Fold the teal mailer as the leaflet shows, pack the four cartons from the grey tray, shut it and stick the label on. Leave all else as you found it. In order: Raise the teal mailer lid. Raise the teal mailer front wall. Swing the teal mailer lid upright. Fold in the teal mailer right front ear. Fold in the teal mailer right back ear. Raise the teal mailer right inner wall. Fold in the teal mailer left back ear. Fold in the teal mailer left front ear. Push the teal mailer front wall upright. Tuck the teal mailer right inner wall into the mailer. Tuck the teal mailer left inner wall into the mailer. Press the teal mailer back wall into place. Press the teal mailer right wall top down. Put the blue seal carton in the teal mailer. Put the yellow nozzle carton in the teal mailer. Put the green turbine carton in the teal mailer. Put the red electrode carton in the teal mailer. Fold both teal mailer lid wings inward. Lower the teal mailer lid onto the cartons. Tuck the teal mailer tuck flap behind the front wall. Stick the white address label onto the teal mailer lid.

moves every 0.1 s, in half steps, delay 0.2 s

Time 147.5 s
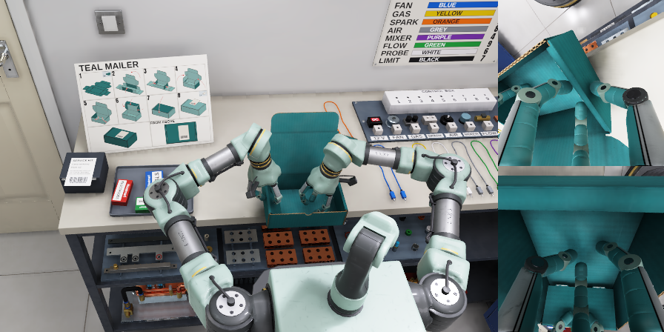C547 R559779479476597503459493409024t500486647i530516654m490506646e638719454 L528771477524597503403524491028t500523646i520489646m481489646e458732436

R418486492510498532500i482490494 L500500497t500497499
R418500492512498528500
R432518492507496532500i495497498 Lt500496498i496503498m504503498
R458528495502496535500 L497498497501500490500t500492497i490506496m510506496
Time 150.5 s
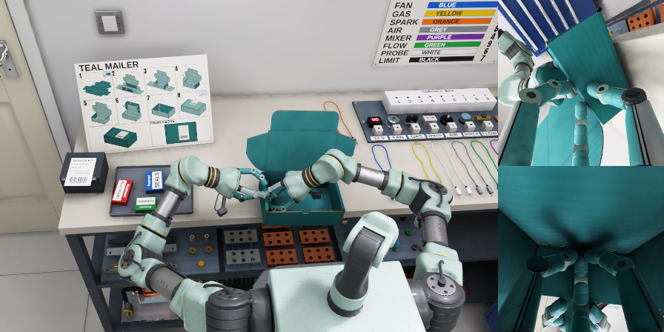C547 R528778477430571503471475408002t500487647i511507647m501500642e635744453 L521765477590542510458591496026t500519645i519489646m481489646e442767411

R507500496m458524510 L524516496500502489500t500507504
R507502496m459524509 L521518496500502489500t500509504
R500506494 L518522496t500511505
R491506494 L516526496t500513505
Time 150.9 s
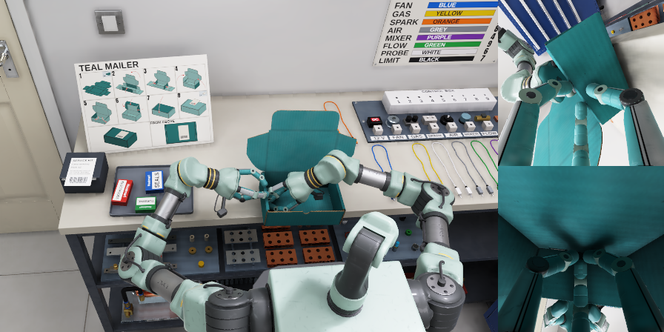C547 R530779478430571503471475408005t500488647i510506647m493503645e637744453 L521766477592539510461592496024t500517645i519489646m481489646e443769410

R487508493m469519505 L516528496t500513505
R486508494m471518505 L514528494t500512504
R486508494m473516505 L514530494
R483512494m475516505 L513532496
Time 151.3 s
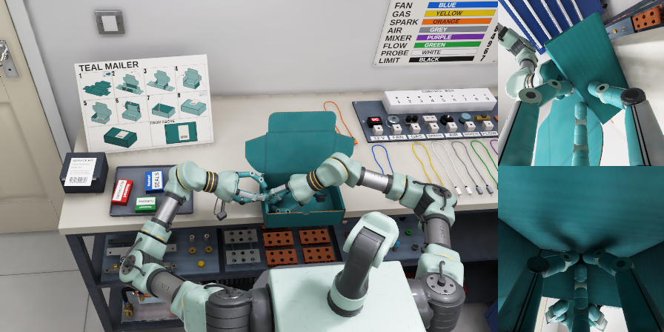C547 R531781478430571503471475408012t500488647i510506647m485509648e638746452 L521769476593537510464593497027t500521646i519489647m481489646e443771409

R482514493m477515504 L508534497
R480516495m478514504 L507536496t500503501m500505500
Rm480513504 Lt500501500i500506500m501506500
Rm482512504 L508528497t500498499i502510500
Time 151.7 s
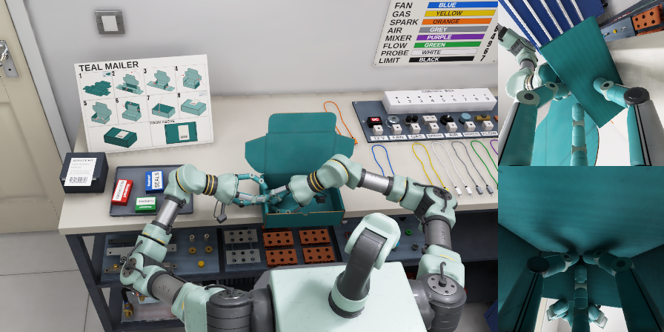C547 R532782478429571503471475408012t500488647i510506646m483509649e638747451 L521771476593535510465594498037t500529649i518483646m481483647e443772408

R482512493i503499501m483511504 Lt500497498i502513500m502510499
Rm485510504 Lt500496498i502515500m502512499
Rm486509504 Lt500495499i502516500m502514499
Rt500498501i505499502m488508504 Lt500495499i502518500m502515499
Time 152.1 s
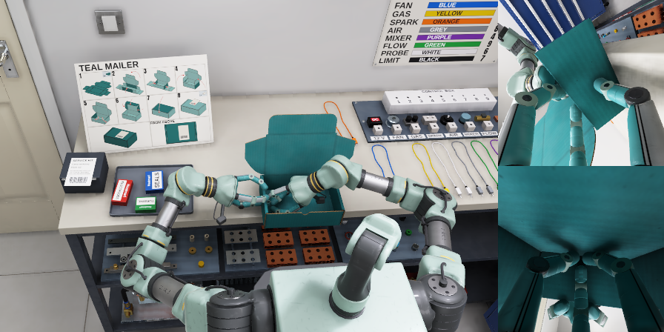C547 R531783478429570503471475408011t500489646i508506646m483510649e638747451 L521772476593534510466594498040t500529649i518479646m481479647e443773407

Rt500497502m488507504 Lt500495499i502519499m502517498
Rt500496502i506500502m489507504 Lt500494498i501520498m502518497
R494510494t500486502i516505502m481511502 L510510498496502507500t500504498i510517498m493514498
R508508497t500474501i526511502m473516500 L507488499496502513500t500508498i514515498m489512498
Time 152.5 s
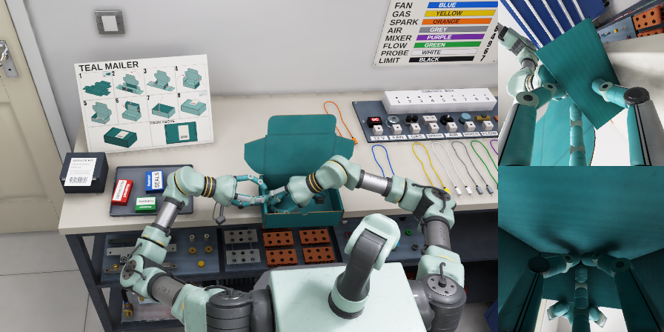C547 R531783477429570503471475407008t500490646i507505645m484509649e637748452 L520772476594534510466594498038t500526648i518480648m482480647e443773407

R524502498499500493500t500466500i533516501m466520498 L503464500496502518500t500510499i516514498m488511498
R537496500497502489500t500466501i535516502m466521498 L499444499497502523500t500506500i516511499m486511499
R535488498494508477500t500472501i534513501m471517497 L494434494497502525500t500501501i511506499m489506499
R525478497491514466500t500481501i529509501m479512497 L497434489499502527500i502496500m497496501
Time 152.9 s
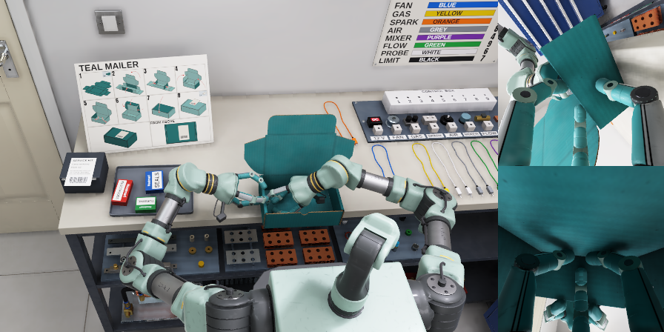C547 R532782478429570503472475407031t500477644i515512643m476514648e639747451 L521769476592538509462593497044t500533646i527488646m475488646e443770409

R520470497491520458500t500507500i496491500m512492497 L491440483500502528500t500499500i497493501m502492501
R517464500494526458500t500531494i469478489m539477488 L483446475505504532500i495493502m504492502
R520468503498528462500t500544485i450471474m553468474 L466454469512508537500i495493501m503494501
R521478504503528472500t500531487i462479477m539477478 L449462461520514539500e466432495
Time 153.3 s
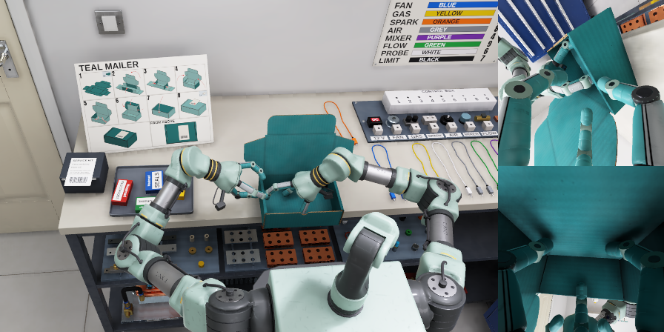C547 R537779478441580504462476410080t500452645i538522645m456526645e638738453 L520760475586551507449586496053t500534647i534490646m467489646e440759414

R524488507505526480500t500485507i521513511m482510510 L436468457526518542500i498497500m501498500
R524496510508526486500t500479510i525517514 L430472457529520542500
R524498510510524487500t500480508 L427474457527522544500
R523500508511524489500e496476501 L427474457526524542500e474450483
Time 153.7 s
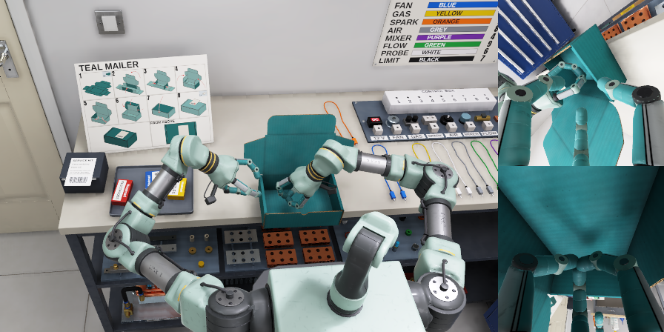C547 R541776479457590512445485418002t500486638i505500634m492502635e634727456 L512754470573568508432573508052t500534646i530484647m470484647e434748414

R523498508510526490500 L427474457523526542500e464432468
R523498508510526490500t500499500 L429476455523528542500
R524498510511526491500 L427474457522528544500
R524500510511524491500 L429476455519528544500
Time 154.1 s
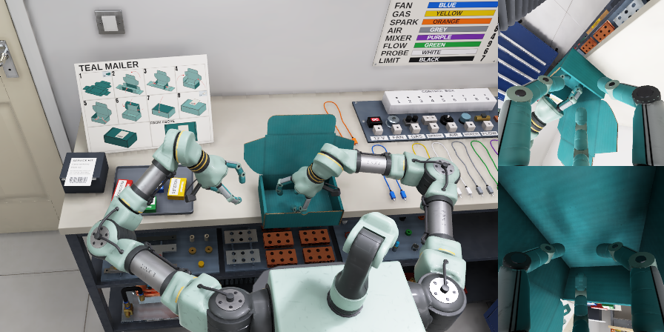C547 R545776481466591522433493426050t500467647i528516646m471516647e634723456 L499750463556582511419552528052t500534646i530483647m470483647e428738409

R526500508511526491500 L429476455517528545500
R524500510513526493500 L429476455515530545500
R520500505511520494500 L442480462512524537500
R513498504 L464486476506516523500
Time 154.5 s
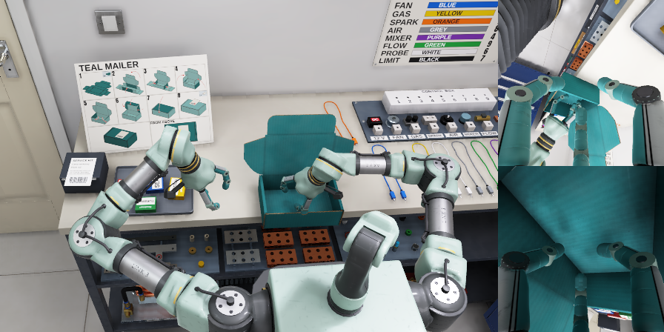C547 R549776483475591532423501437051t500466646i529516646m471517647e633720456 L486747456536592515415526546052t500534646i530483647m470483647e422725402

R507498501504506499500 L486492489
hold
hold
hold
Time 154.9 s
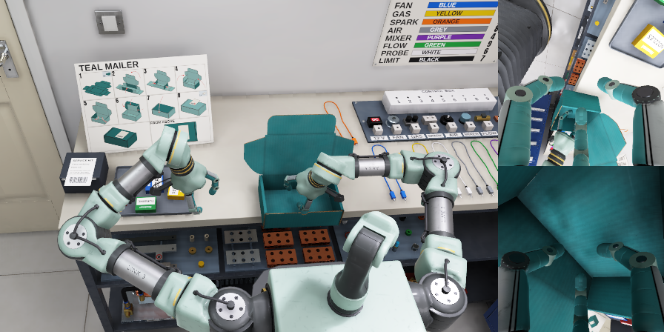C547 R551777485480590539417506444051t500466646i529516646m471517647e632719456 L478745451523596516418510556052t500534646i530483647m470483647e420719398

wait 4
R504498499
hold
hold
hold
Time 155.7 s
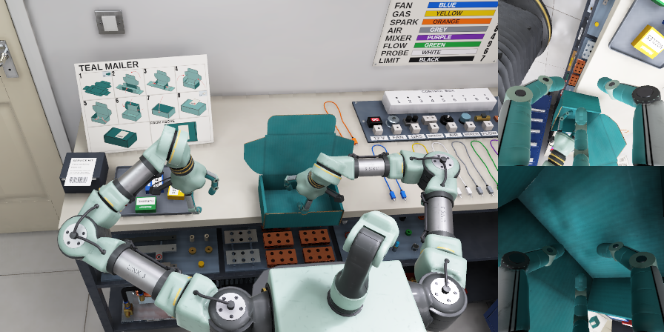C547 R551777485481590539417506445051t500466646i529516646m471517647e632719456 L478745452523596516418510556052t500534646i530483647m470483647e420719398

R499498507500502500500
R495496520
R492496531500504500500
R490496541
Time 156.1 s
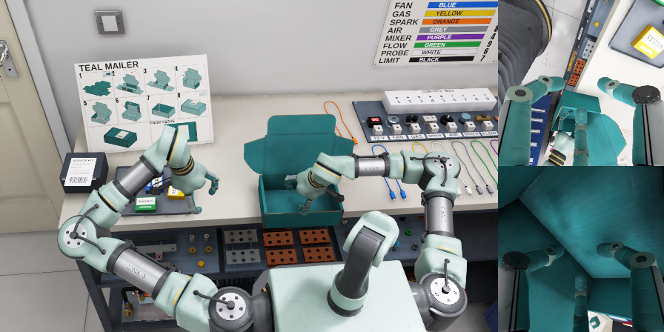C547 R551777485481590539417506445051t500466646i529516646m471517647e632719456 L478745452523596516418510556052t500534646i530483647m470483647e420719398

R491498552
R491498564500498500500
R491496572
R491496575500496500500
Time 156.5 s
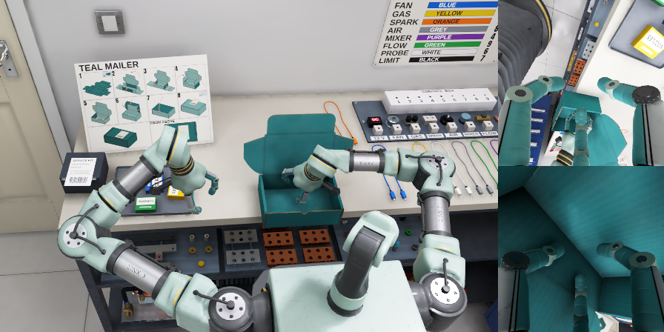C547 R550777493482590539416506446051t500466646i529516646m471517647e630719457 L478745452523596516418510556052t500534646i530483647m470483647e420719398

R491496575501496501500
R492496574501496501500
R492496574501496501500
R492498571501496501500
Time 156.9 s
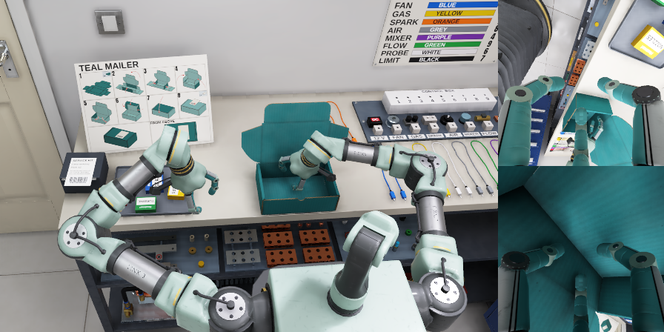C547 R548777506481590538417506444051t500466646i529516646m471517647e625720458 L478745452523596516418510556052t500534646i530483647m470483647e420719398

R493498561
R496492541503498500500
R501462493
R509426445
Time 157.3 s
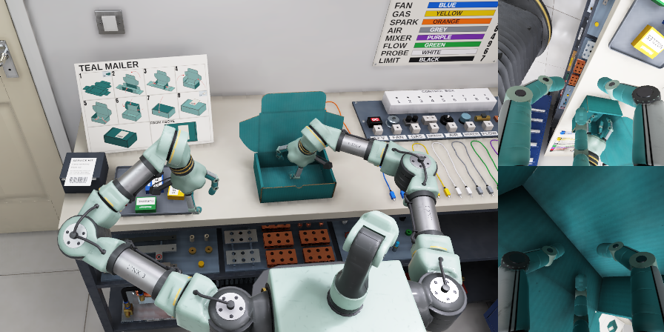C547 R546777517480590538418506443051t500466646i529516646m471517647e619722459 L478745452523596516418510556052t500534646i530483647m470483647e420719398

R519388421500498500500
R532374416
R561388417499492501500
R594416413499486501500
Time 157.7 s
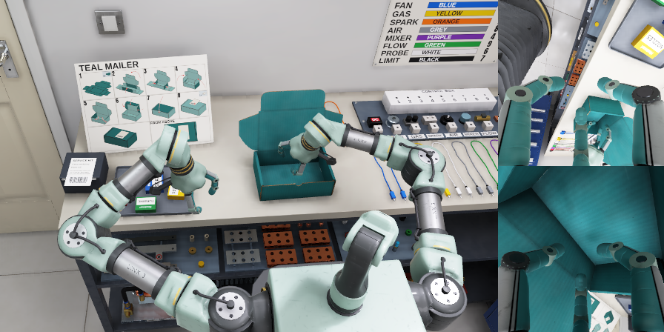C547 R548765510480590539419507442051t500466646i529516646m471517647e622716458 L478745452523596516418510556052t500534646i530483647m470483647e420719398

R621442408497482503500
R634456407497480503500
R638462405497480503500
R636464404497480503500
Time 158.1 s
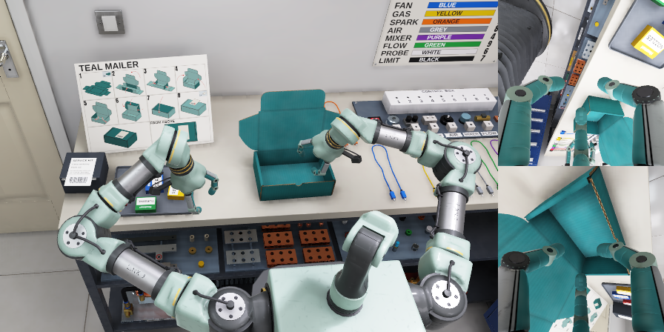C547 R562751496476590537423506436051t500466646i529516646m471517647e639706452 L478745452523596516418510556052t500534646i530483647m470483647e420719398

R636466404497480503500
R636466404499478504500
R638466405499478504500
R638466405499478504500
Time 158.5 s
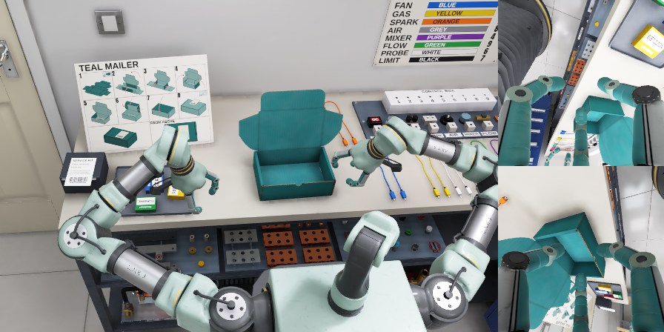C547 R584745481470589534431504428051t500466646i529516646m471517647e663706439 L478745452523596516418510556052t500534646i530483647m470483647e420719398

R638464405500480506500
R629466408500480506500
R593476434
R549486464
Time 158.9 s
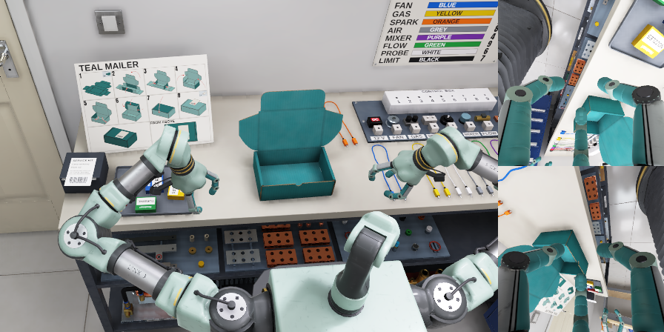C547 R607739465464588530440502420051t500466646i529516646m471517647e684709418 L478745452523596516418510556052t500534646i530483647m470483647e420719398

R515494487
hold
hold
hold
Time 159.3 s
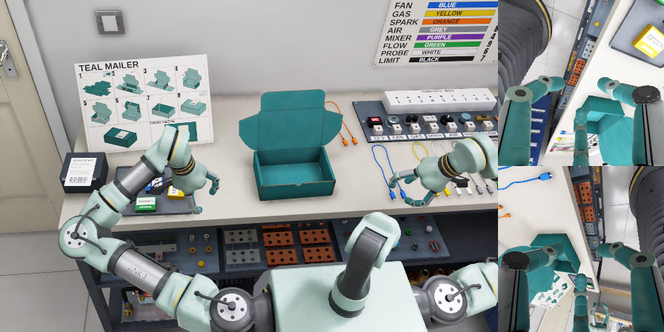C547 R616737459461588528444502417051t500466646i529516646m471517647e692712405 L478745452523596516418510556052t500534646i530483647m470483647e420719398

B503496501
B511487505
B520476509
B525469512
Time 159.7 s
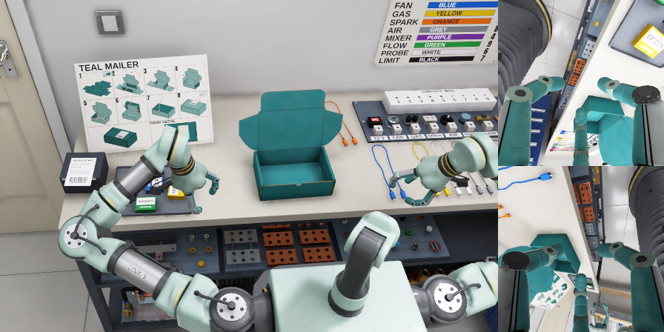C547 R616737459461588528444502417051t500466646i529516646m471517647e692712406 L478745452523596516418510556052t500534646i530483647m470483647e420719398

B524471511
B516481507
hold
hold
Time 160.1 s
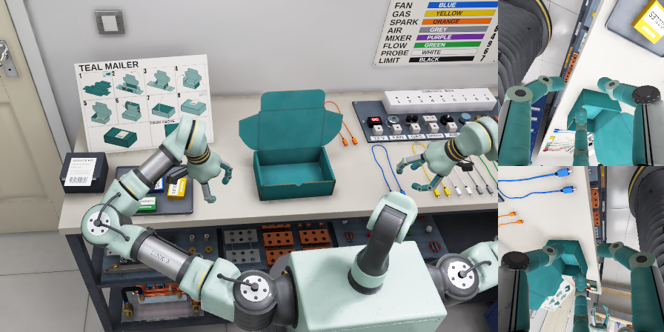C547 R625738475460588526446501416051t500466646i529516646m471517647e700712421 L487745463522596516416510554052t500534646i530483647m470483647e429719405

hold
hold
hold
hold
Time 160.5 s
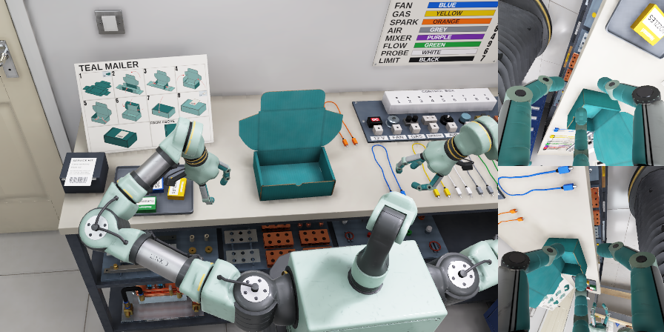C547 R623736472461588527447502415051t500466646i529516646m471517647e701712423 L485744460522596517416510553052t500534646i530483647m470483647e430719404

hold
R499496493
hold
hold
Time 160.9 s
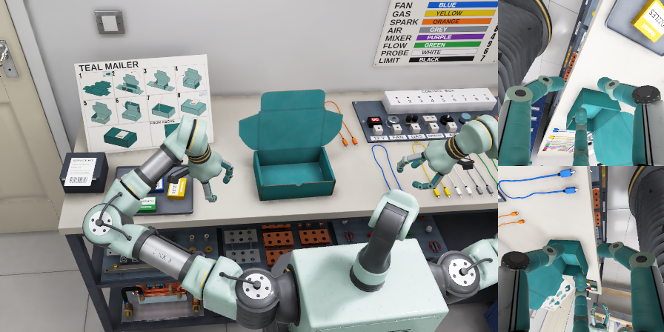C547 R624737474460588527447501415051t500466646i529516646m471517647e702712423 L487745462522596516416510554052t500534646i530483647m470483647e431719406

hold
hold
R462508530496496496500t500504500i496498500m505497500
R423520562490490493500
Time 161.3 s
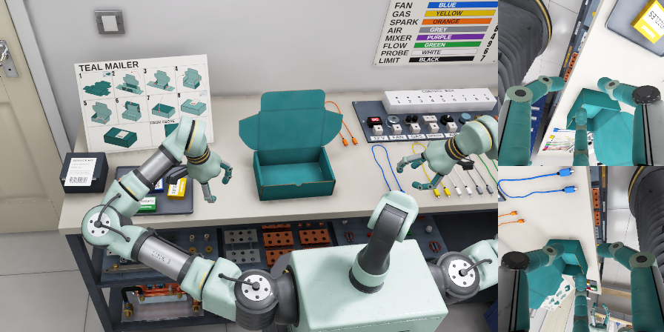C547 R624737473460588527447502415051t500466646i529516646m471517647e702712423 L486745461522596517416510553052t500534646i530483647m470483647e430719406

R390530589484486490500t500504500
R379532597484484490500t500503499i496498499m505497498
R378534599484484490500t500514495i483491493m517490492
R379532597486484492500t500504499i495497498m506497498
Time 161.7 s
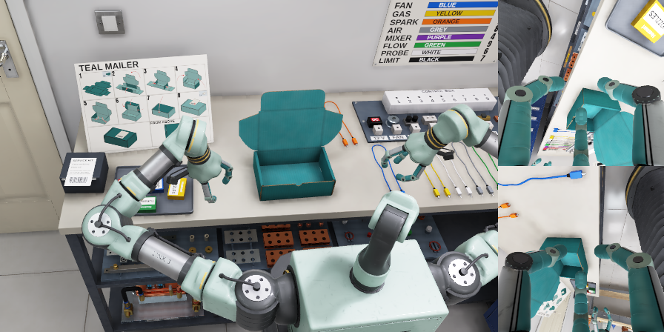C547 R612741484462591519451498413042t500470646i525514646m475514647e693710436 L486745461522596517416510553052t500534646i530483647m470483647e431719406

R381532596486484492500t500511496i487492494m513492494
R382532594486486492500t500493503i509505504m490506504
R389538582487488493500
R397546565491490494500
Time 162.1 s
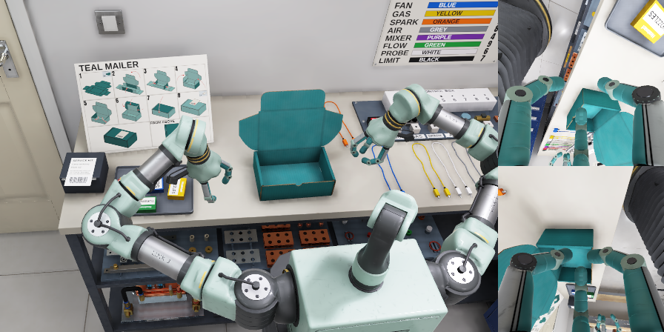C547 R592747500466594506460492409017t500480643i514508642m487507642e672708456 L486745461522596516416510553052t500534646i530483647m470483647e430719406

R417552539494492497500m495503502
R437554516499496499500
R463540500
hold
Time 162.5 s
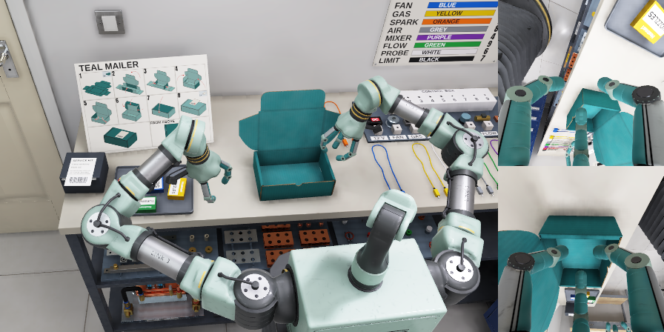C547 R575755510469595498465487407039t500472646i524514646m476514646e650709467 L486745461522596516416510553052t500534646i530483647m470483647e430719405

hold
hold
R501498499
hold
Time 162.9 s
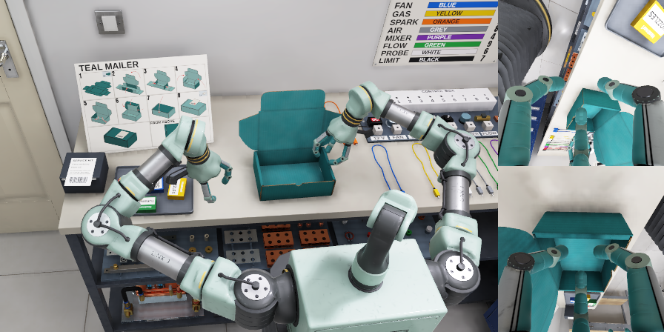C547 R572759510469595499465487407040t500472646i524514646m476514647e646712469 L486745461522596517416510553052t500534646i530483647m470483647e430719405

hold
R503508497
R503520497
R504528496
R503528497
R503524497
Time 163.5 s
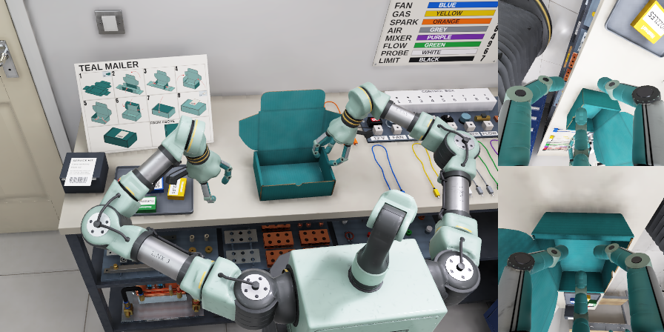C547 R572761510469595499465487407040t500472646i524514646m476514647e646713469 L486745461522596517416510553052t500534646i530483647m470483647e430719405

R503520497
R503522497
R501526499
Ri503500502
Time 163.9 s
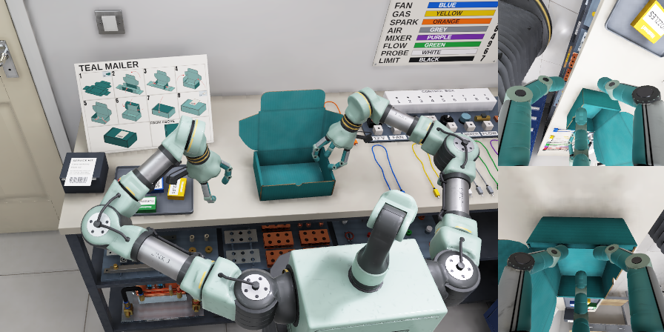C547 R572764510469595499465488407039t500472646i522514645m476514647e647715469 L486745461522596517416510553052t500534646i530483647m470483647e430719405

Rm502499499
Rt500505499i496495500m509495497
Rt500511496i489491496m516491493
Rt500514495i485488494m518490492
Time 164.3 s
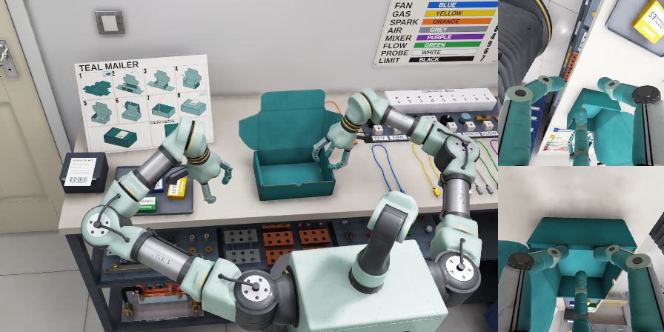C547 R572764510469595500465488407038t500473646i522515645m476514646e647715469 L486745461522596517416510553052t500534646i530483647m470483647e430719406

Rt500510497i490491496m510494496
R497514494500500497500t500498503i501500502m497501502
R497512492503498489500t500491505i508504504m491505504
R497514492507496482500t500489506i510506505m490506505
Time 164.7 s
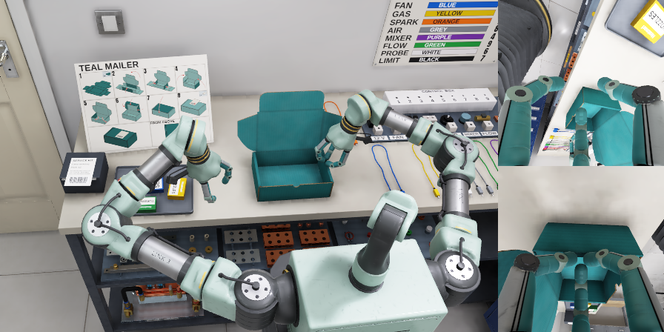C547 R572767511469595500465488407005t500487640i509505640m493504639e647716469 L486745462522596516416510553052t500534646i530483647m470483647e431719406

R496518493507494476500t500489505i510506505m492505503
R497522494507494476500t500489505i510506505m494504502
R497528497505496480500t500489505i511507505
R499532496504496484500m497502501
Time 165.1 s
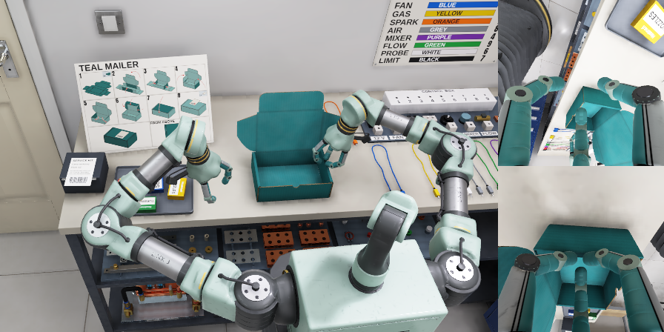C547 R572766510477597503466495406015t500485641i511506640m483510644e644713470 L486744461522596517416510553052t500534646i530483647m470483647e430719405

R500538497504496487500t500488506i512507506
R500538497501498490500m498501501
R500538497i512507507
hold
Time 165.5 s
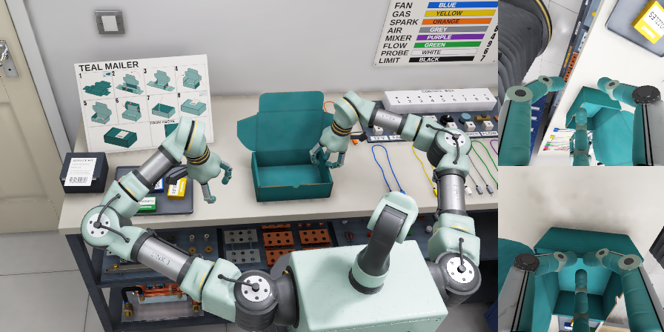C547 R572767510486599507468502405018t500485640i511506639m479512646e640710471 L486744461522596517416510553052t500534646i530483647m470483647e431719406

hold
R501538499496498499500
Ri513508507m499500500
R507508499496500501500 L482506516497498503500t500509500i507495500m493495500
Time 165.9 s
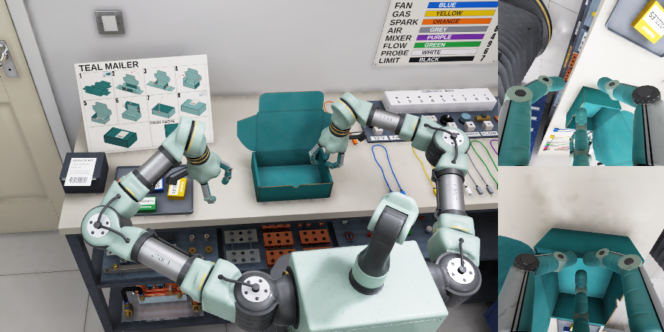C547 R572767510489599509468505405019t500485640i511506639m478513646e639710471 L486745461522596517416510554052t500534646i530483647m470483647e431719406

R514458500494504503500t500487506 L447520543496492507500t500515500i512492500m488492500
R537412491497508509500 L413534566493488510500t500513500
R565382471502510513500 L396540574492486514500
R596378443507508515500t500498501i504502502m499501501 L390540575492486514500
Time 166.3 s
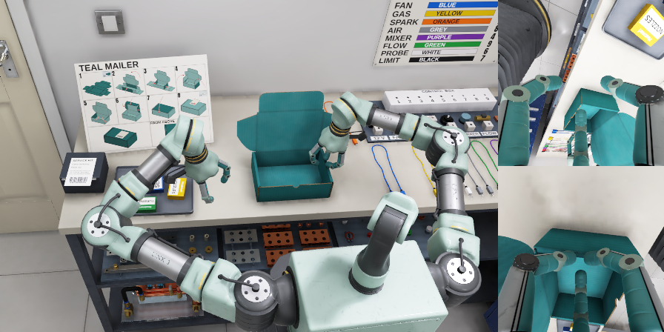C547 R572766510489599507467504406026t500479644i515508642m477513646e639709470 L483746464521597516415510552065t500541647i535480647m465480647e431719406

R614398424510504515500i502501501 L393540572493486516500
R589434441m499501500 L423528553496490513500i501500500m499500500
R549468467503500506500 L458516529497494509500
R515490487
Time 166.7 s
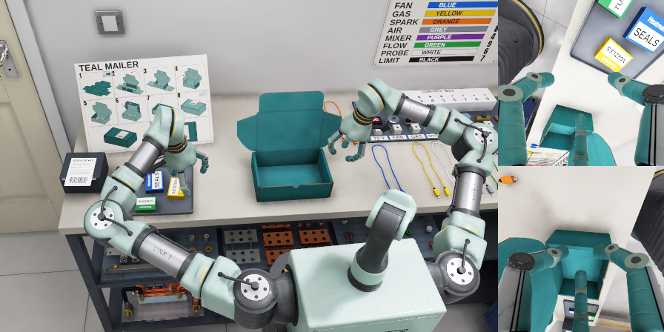C547 R585748504482598511463504407039t500472646i524514647m476514647e656700463 L465753477513598512411506545080t500548646i541476647m459476647e432718408

hold
hold
hold
R513492490501500501500 L496498501
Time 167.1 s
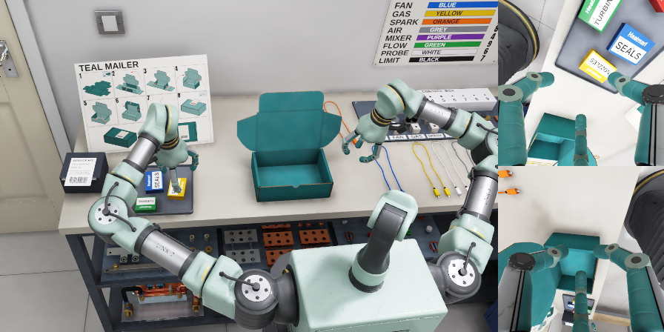C547 R591744500479597513463504407040t500472647i524514647m476514646e663700459 L459756481509599511410504543080t500548646i542476647m458476647e433718410

R524486481503500503500 L486502509500498503500
R539476471504500504500 L470510521499496504500
R552468461506500506500 L459514530497494506500
R562462457506502506500 L451518536497492509500
